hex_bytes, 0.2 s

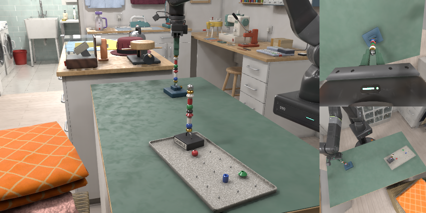R 70 216 1307, 0 100 0, 0 0 100, 16. Base. Camera 407, 0 34 94, 100 0 0

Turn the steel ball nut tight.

8018008008007F380FB71800800800
